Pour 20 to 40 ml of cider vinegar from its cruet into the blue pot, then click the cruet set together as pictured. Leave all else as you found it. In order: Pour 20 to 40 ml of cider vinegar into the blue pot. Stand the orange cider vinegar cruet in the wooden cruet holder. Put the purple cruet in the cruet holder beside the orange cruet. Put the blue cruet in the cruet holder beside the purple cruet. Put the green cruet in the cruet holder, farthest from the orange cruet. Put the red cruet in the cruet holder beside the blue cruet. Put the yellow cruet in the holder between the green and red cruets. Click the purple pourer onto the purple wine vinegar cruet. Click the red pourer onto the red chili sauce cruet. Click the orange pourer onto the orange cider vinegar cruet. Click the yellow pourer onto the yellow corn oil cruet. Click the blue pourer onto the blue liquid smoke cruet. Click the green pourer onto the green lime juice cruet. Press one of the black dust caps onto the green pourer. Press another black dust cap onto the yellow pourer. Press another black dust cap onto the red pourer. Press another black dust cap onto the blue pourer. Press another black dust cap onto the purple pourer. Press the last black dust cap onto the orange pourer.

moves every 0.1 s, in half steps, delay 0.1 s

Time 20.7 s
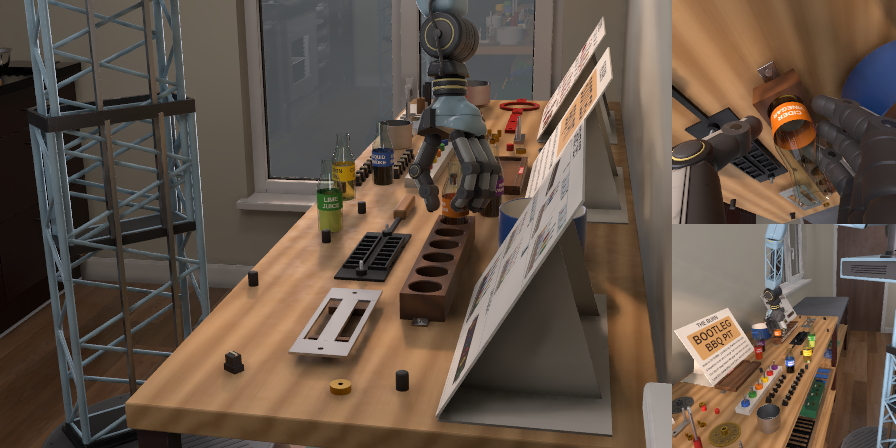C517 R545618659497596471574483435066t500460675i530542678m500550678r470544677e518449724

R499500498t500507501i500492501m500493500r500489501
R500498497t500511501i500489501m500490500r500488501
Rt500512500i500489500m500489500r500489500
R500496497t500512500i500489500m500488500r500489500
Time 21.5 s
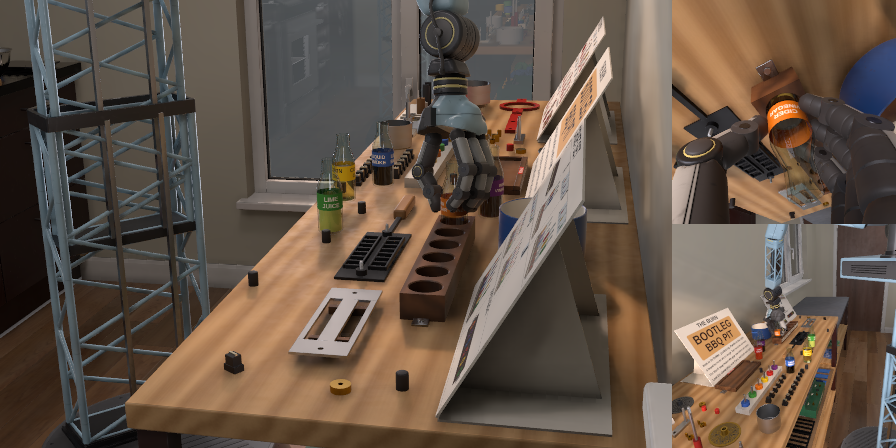C517 R545617658497596471574483435042t500472676i530524678m500538679r470524678e518449724

Rt500523491i500488496m500483497r500489496
Rt500527489i500486495m500481496r500488495
R500496500t500529487i500485494m500479495r500489495
R499480498m500477495r500494498
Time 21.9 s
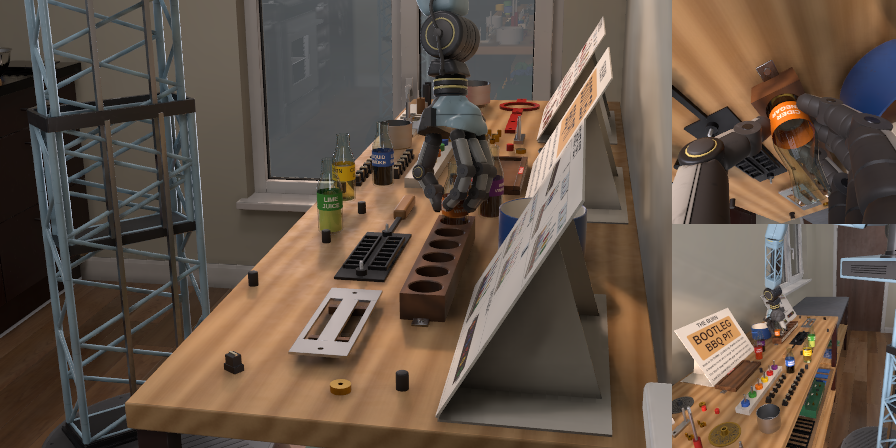C517 R545618658497596471574483435039t500477675i530522678m500539679r470514675e518449724

R499464498t500527487i500484494m500475494
R500450500t500528487i500483494r500498500
R502444499500498500500t500530485i500482493m500473493r500497499
R516436492500494500500t500534483i500480492m500471492r500495498
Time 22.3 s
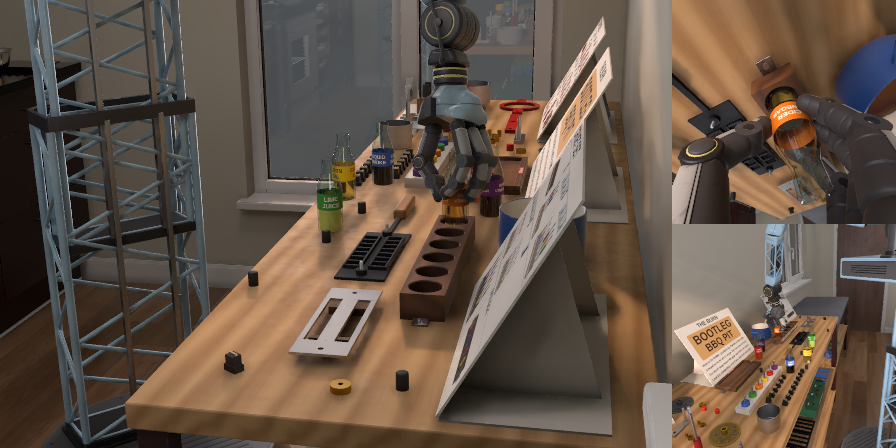C517 R545610658497596471574483435038t500477675i530521677m500539679r470512674e516441725

R531434484502486499500t500537480i500478491m500468491r500493497
R561434470502474496500r500494498
R586436457503464495500i500477491r500496499
R602440447505456493500
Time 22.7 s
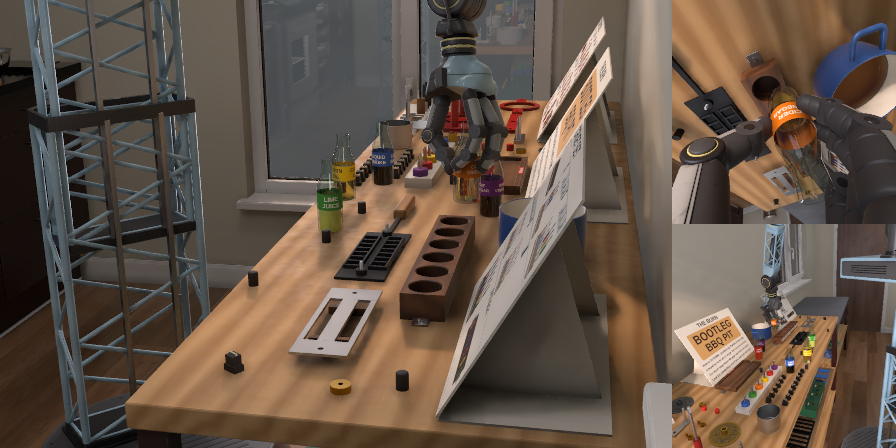C517 R554597654503596472582482445038t500478674i530521677m500539679r470509673e511432719

R603446446506454492500
R600450448506458492500e473496411
R593456452505466493500e478506427
R571472467503476495500
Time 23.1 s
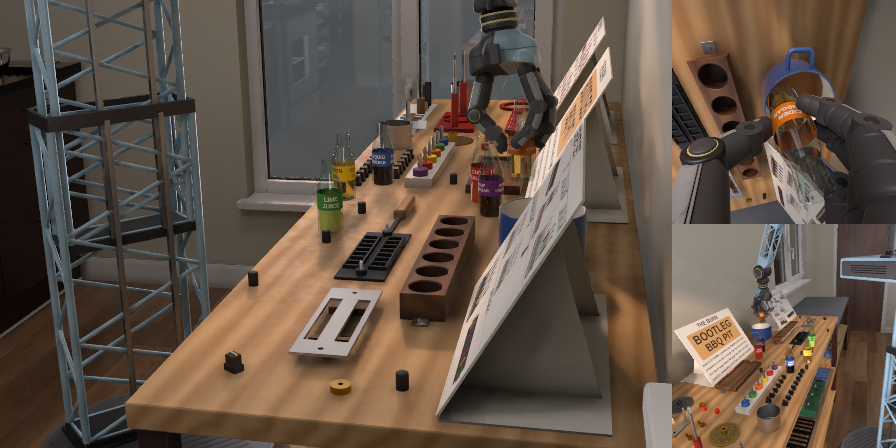C517 R575587644514597479594480471038t500478674i530521677m500539679r470509673e506431702

R546488477502486496500
R521498491m500467490r500498500
R506498495
R499498498
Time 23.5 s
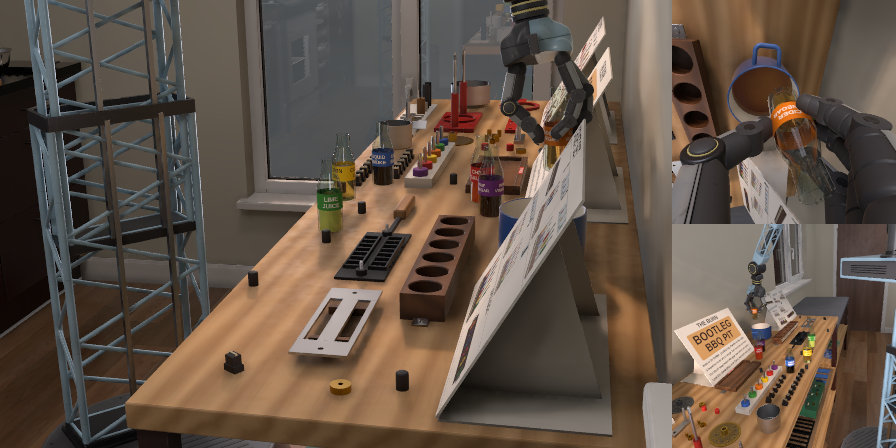C517 R583585640517597481595479479038t500478674i530521677m500539679r470509674e505433697

hold
R498500501
hold
R501498504
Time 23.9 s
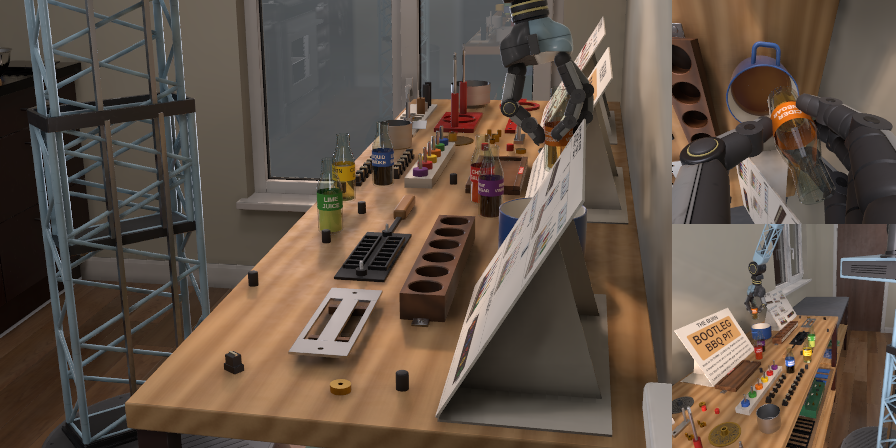C517 R583585640518597481595478479038t500478674i530521677m500539679r470509674e505433697

R500498503
hold
hold
R501498504506498495500
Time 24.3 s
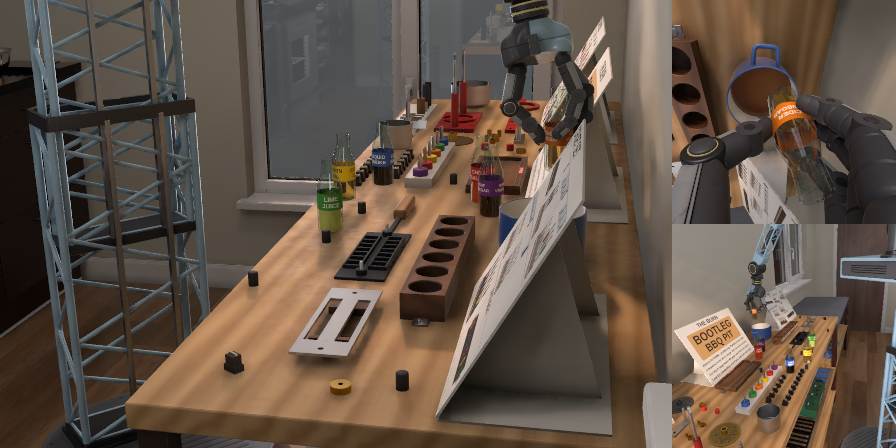C517 R583585640518597481595478479038t500478674i530521677m500539679r470509674e505433697

R502498506511498488500
R504500507520498481500e457488424
R505502512526498475500e445494403
R506502513528498474500r500499499e435502387
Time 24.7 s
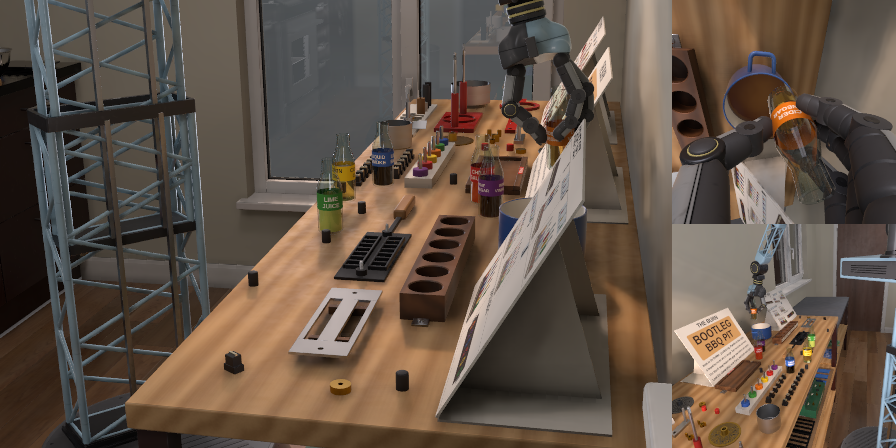C517 R584585642526596491593472478038t500478674i530521677m500539679r470509674e499431684

R506502511527498473500e429512382
R506504511527498473500e425526381
R506506511528498474500e419540380
R506506511530500473500e416554380
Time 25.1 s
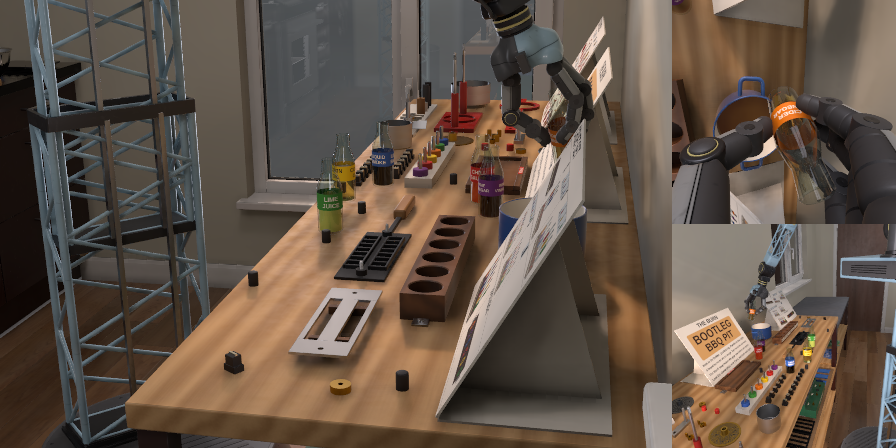C517 R586586645543590508588461473038t500478674i530521677m500539679r470509674e485436663

R506508511531500472500e413570382
R505510509531500469500e406588383
R506514508534498466500m500466489r500500501e403610389
R506518508537500464500e407628400
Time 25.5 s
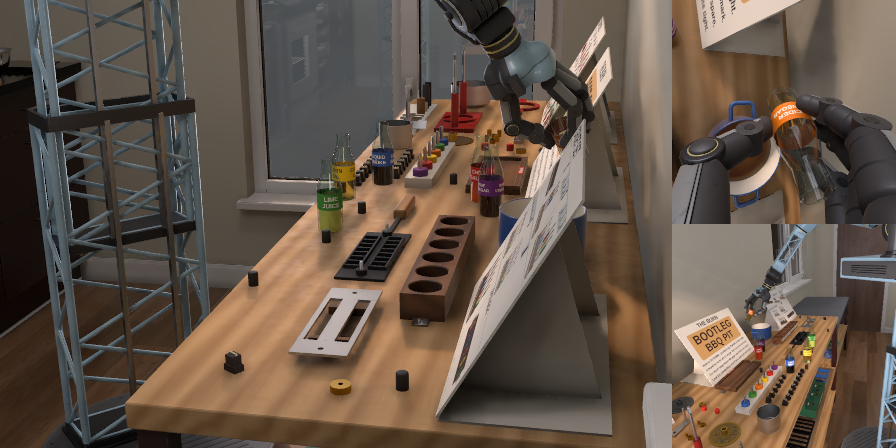C517 R588588648558577525580452464038t500478674i530521677m500539679r470509674e469451641

R508522509539500462500e418638420
R508522509539500462500e436640441
R506522508536500465500
R504522505534500469500
